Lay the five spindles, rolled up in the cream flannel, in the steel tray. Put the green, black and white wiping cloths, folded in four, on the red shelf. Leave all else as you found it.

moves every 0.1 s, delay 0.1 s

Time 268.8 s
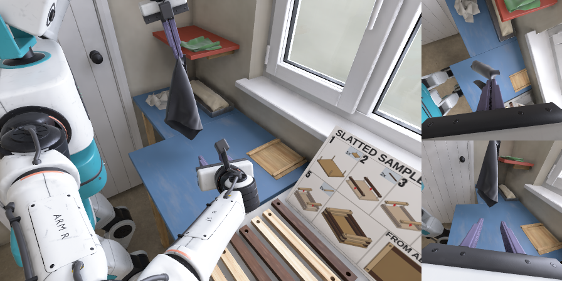C540 R500624380478546586597500525050e476573261 L474573443518598511591479535002e394514468

R498492515500504500500 L506500507498486499500
R498492514500504500500 L506500507498486499500
R498493514501504501500 L505500506498486498500
R497494513501504500500 L505499506498486498500
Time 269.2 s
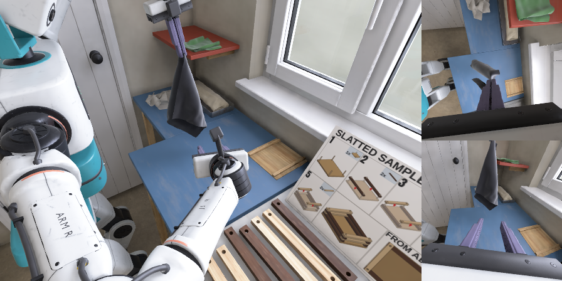C540 R499621386483545588598500519050e477573262 L477573446518598511581479555002e395514467

R496494513500504500500 L505499506497486498500
R496494513500504500500 L506500506497486498500
R497494514501504500500 L506500506498486498500
R496494514501504500500 L506500505498486499500
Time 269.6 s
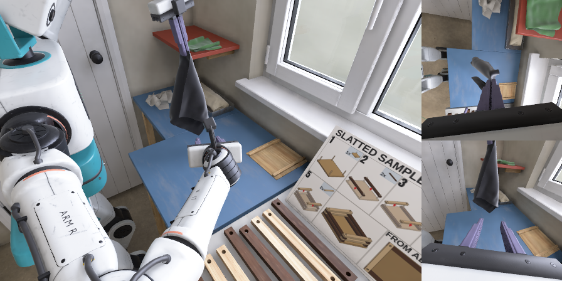C540 R498618392488545589599500513050e479573263 L479572449518598511567479571002e396514466

R496494513500504500500 L506500505497486498500
R496495513500504500500 L505500505497486498500
R496495513500504500500 L505500506497486498500
R497494512501504500500 L505500506498487499500
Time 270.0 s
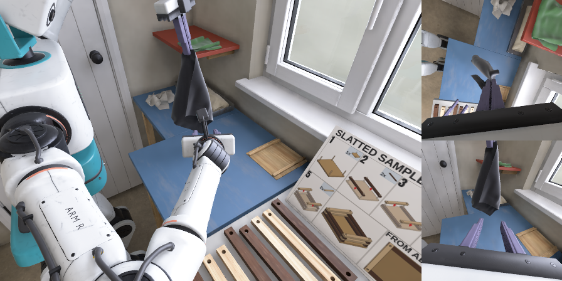C540 R496616398493544589600500507050e481573266 L481572451518598511550481585002e397514465

R497495510 L504500504499490499500e502496492
R499497507501502500500 L503500503499493499500e499493490
R499499503500501500500
hold
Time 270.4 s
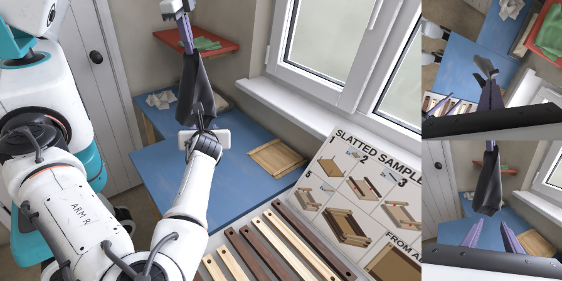C540 R495614402497543590600500504050e484572268 L483573453518598511538483591002e398512462

hold
hold
hold
hold
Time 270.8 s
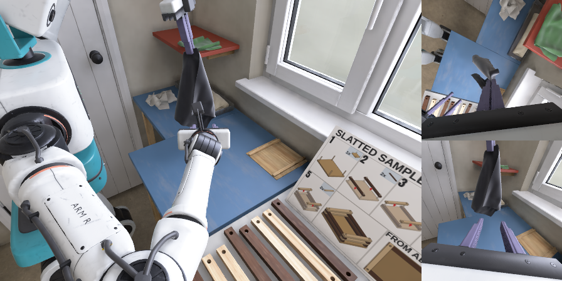C540 R495614402497544590600500504050e484572268 L483573453518598511538483591002e398512462

L500500500500499500500
hold
hold
hold
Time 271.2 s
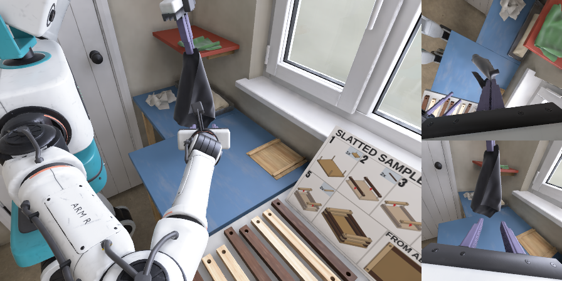C540 R495614402497544590600500504050e484572268 L483573453518598511537483591002e398512462

hold
hold
hold
hold
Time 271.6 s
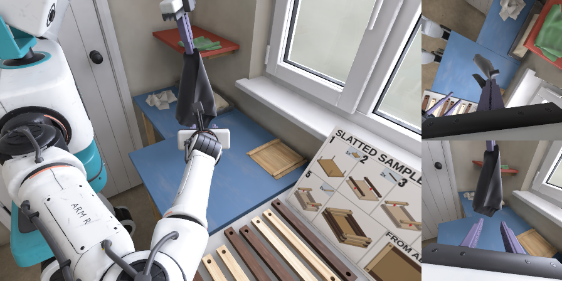C540 R495614402497544590600500504050e484572268 L483573453518598511537483591002e398512462

hold
hold
hold
hold
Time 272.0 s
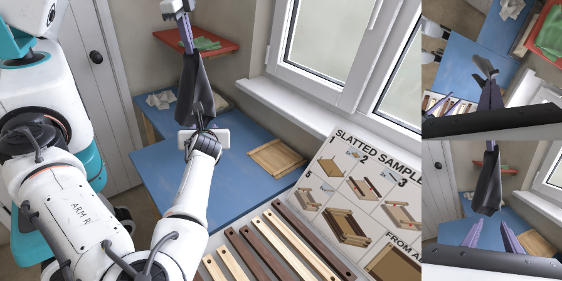C540 R495614402497544590600500504050e484572268 L483573453518598511537483591002e398512462

hold
hold
hold
hold
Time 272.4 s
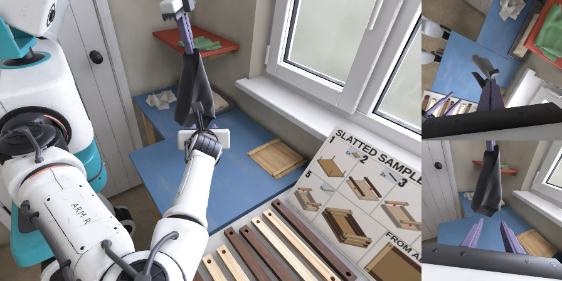C540 R495614402497544590600500504050e484572268 L483573453518598511537483591002e398512462

hold
hold
hold
hold
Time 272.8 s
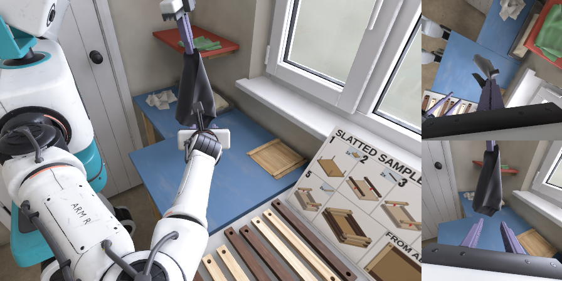C540 R495614402497544590600500504050e484572268 L483573453518598511537483591002e398512462

hold
hold
hold
hold
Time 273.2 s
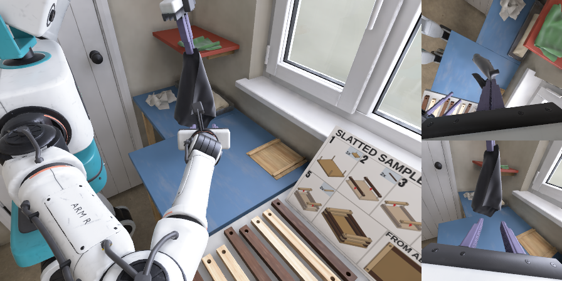C540 R495614402497544590600500504050e484572268 L483573453518598511537483591002e398512462

hold
hold
hold
hold
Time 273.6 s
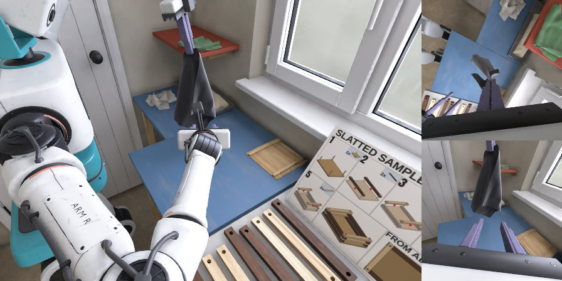C540 R495614402497544590600500504050e484572268 L483573453518598511537483591002e398512462

hold
hold
hold
hold
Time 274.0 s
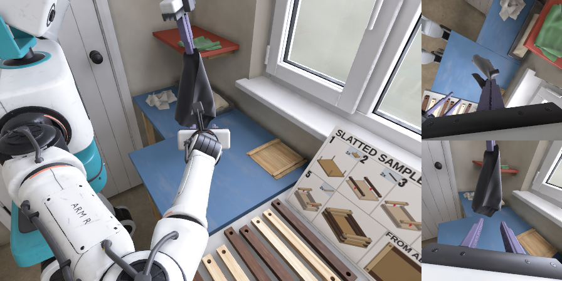C540 R495614402497544590600500504050e484572268 L483573453518598511537483591002e398512462

hold
hold
hold
hold
R498501504500502500503
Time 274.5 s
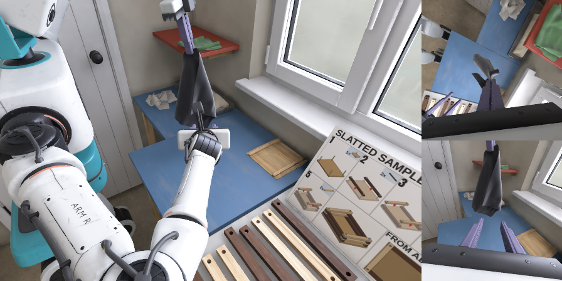C540 R495614402497544590600500504050e484572268 L483573453518598511537483591002e398512462

R496501508500504500497
R493500511501505500500
R492500512501505500500
R491500514501505500493
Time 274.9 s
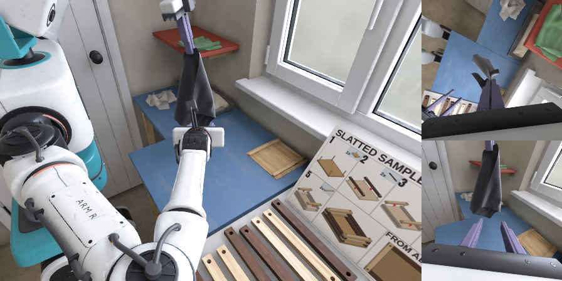C540 R493614405501543590600500499051e486572270 L483573453518598512537483591002e398512462

R491501515501506500500
R491500516502507500500
R492499516502507499500
R492499516502507499495
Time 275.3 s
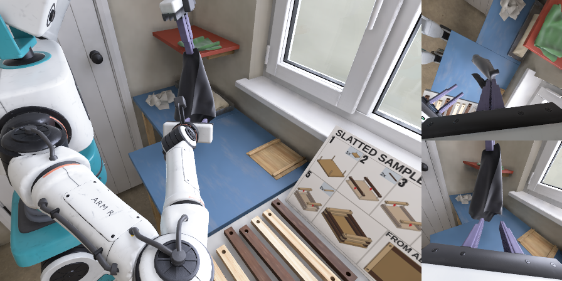C540 R488615412510541591599500490044e490577276 L483573453518598512537483591002e398512462

R491500516502507500500
R491500516502507500500
R491500516502507499500
R491500516502506499497e501539527
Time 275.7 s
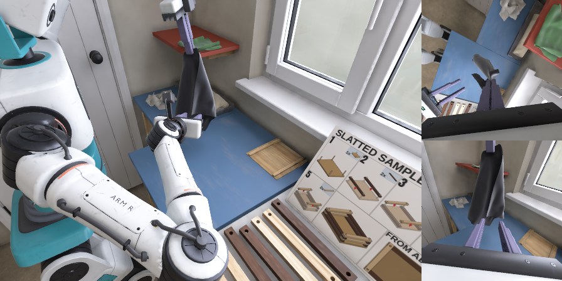C540 R485615418518539590598500481039e495586285 L483573453518598512537482591002e398512462

R493501517501505500507e491556526
R498504516500504500500e485555525
R503507516e487539520
R505507517501501500500e491525516
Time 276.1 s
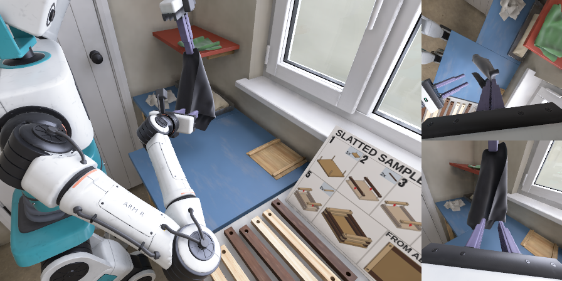C540 R482615425525538589596500473036e492606297 L483573453518598512537483591002e398512462

R506507517e493518516
R505507517e493516516
R505507518e493516517
R504506515e493513514
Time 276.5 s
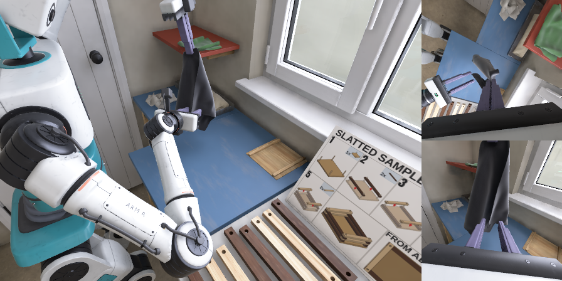C540 R484619434526538589596500472036e489615304 L483572453518598512537483591002e398512462

R503505511e495509510
R501503506e497505506
Re499503502
hold
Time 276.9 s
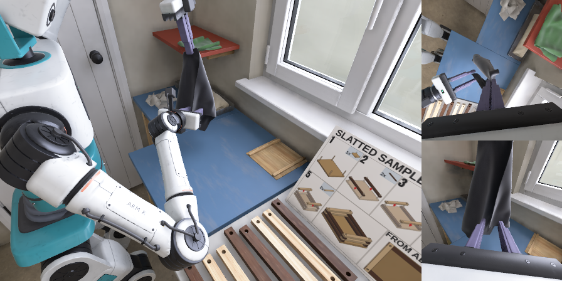C540 R485621438526537589596500472036e486620309 L483573453518598512537483591002e398512462

hold
hold
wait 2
R499500501500500500484e496505502
R497500501500500500464e491510504
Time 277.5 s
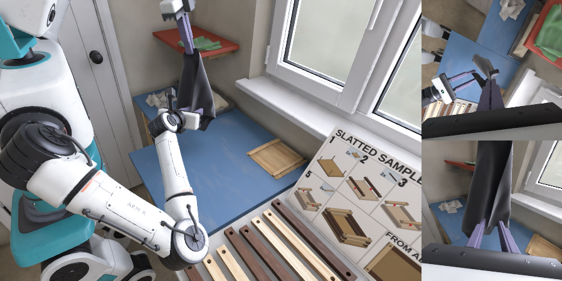C540 R485621438526537589596500472036e486620309 L483573453518598511537483591002e398512462

R496500501e489513505
R497500501e490512505
Re493507503
hold
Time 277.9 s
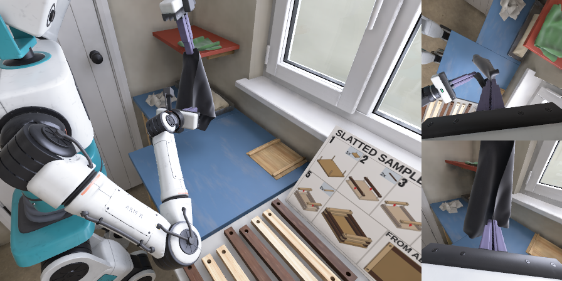C540 R484621438526537589596500472002e482625311 L483573453518598511537483591002e398512462

hold
hold
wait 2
R499499497497499499500 L497501499500502500500
R500498493493498497500 L494503499500503500500
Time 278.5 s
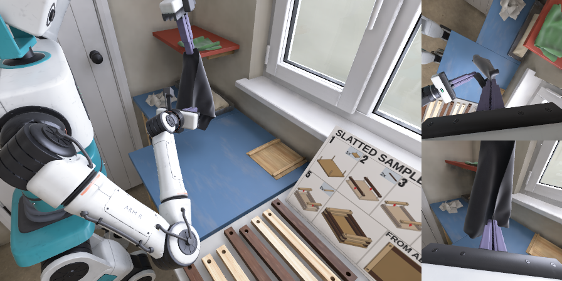C540 R484621438526537589596500472002e482625311 L483573453518598511537483591002e398512462

R500497489490497496500 L491504498501505501500
R500497487489497496500 L490505497501506501500
R500496487488497495500 L490505497501506501500
R501496487488497495500 L489506497501506501500
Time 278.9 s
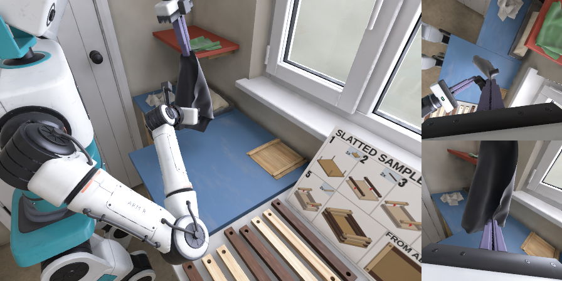C540 R484620434525547585597492476002e487619312 L480574452518598511544482588002e395512464

R501496487488497495500 L489506497501506501500
R501496486488496495500 L489505497500506501500
R501496486487496495500 L489505497500506501500
R501496486487497495500 L489506497501506501500
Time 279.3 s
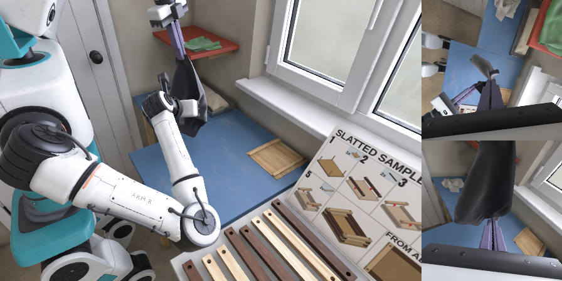C540 R484618428525560576597480484002e493611315 L475577451518598511552481583002e391511466

R500496487488497495500 L489506497501506501500
R501496486488497495500 L489506497501506501500
R501495486488497495500 L489506497501506501500
R501495486488497496500 L489506497501507501500
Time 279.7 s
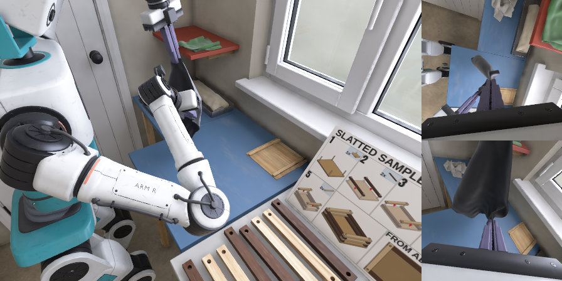C540 R485616423526569567596472492002e498604319 L471579450518598511558481579002e388512469

R500495486488496496500 L488506497501507501500
R498493485488495497500 L487508496501507501500
R494491484488494498500e509473506 L486510495501509501500
R492489483488493500500e510467502 L485512494502510501500
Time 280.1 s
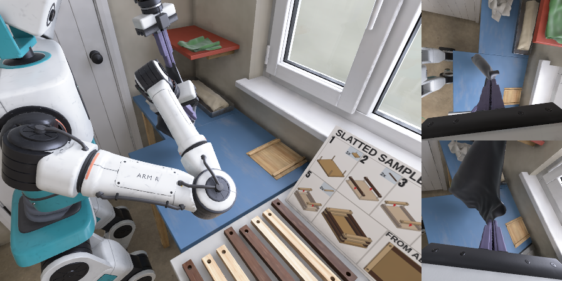C540 R485613416527580554593464505002e501596323 L465582448518598511567480571002e384512471

R492488482488493501500e508466501 L484512493502510501500
R491488482488493501500e507468500 L484512493502510501500
R491488482489493501500e504467500 L484512493501510502500
R492488482489493501500e502467500 L484513493501510502500
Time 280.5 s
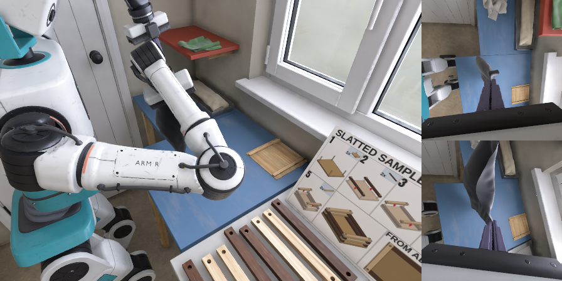C540 R482609409523587544592466519002e504582324 L459587446518598511577479561002e380513473

R492488482488493501500e502469501 L484513493502510501500
R491488482488493501500e500470502 L484513494502510501500
R491487482489493501500e499470499 L484512494501510502500
R492487481489493501500e497471500 L485512493501510502500
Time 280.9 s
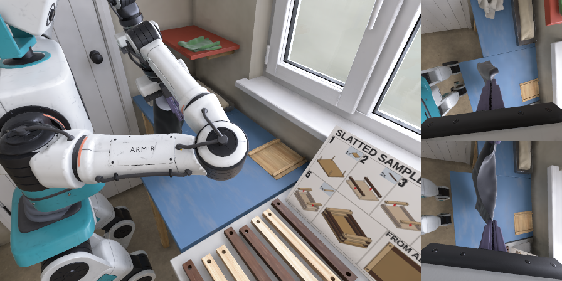C540 R478604401519594530590471534002e505568324 L452593442518598511585479548002e377514476

R492487481488493501500e497472500 L485512493502510501500
R492488483489493501500e495473502 L485512494502509501500
R494490487491495500500e496478501 L488509495501507501500
R496493491494497500500e497485500 L492506497501505501500
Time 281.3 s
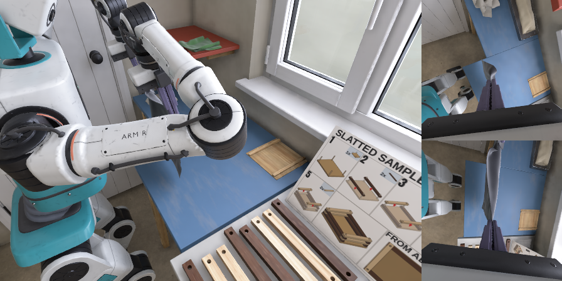C540 R474597392515598514585480549002e504556324 L445599439518598511592480533002e375515477

R498497495497498500500 L496503498
hold
hold
hold
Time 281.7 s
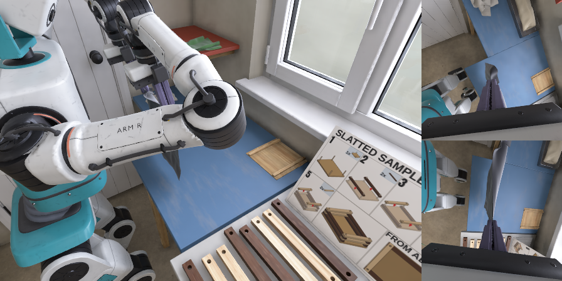C540 R473596389515598509583482553002e503552324 L443600438518598511594480528002e375516478

hold
hold
hold
hold
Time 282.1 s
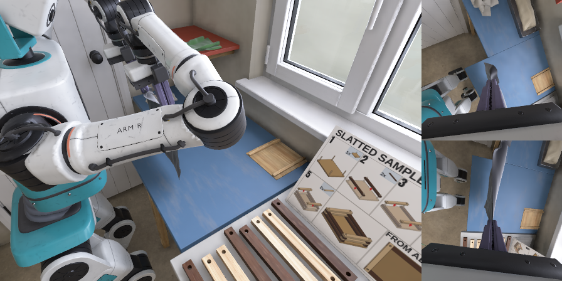C540 R473596389515598509583482553002e503552324 L443600438517598511594480528002e375516478

hold
hold
hold
hold
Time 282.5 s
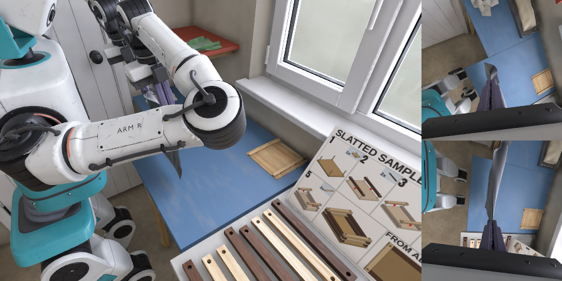C540 R473596389515598509583482553002e503552324 L443600438517598511594480529002e375516478

hold
hold
hold
hold
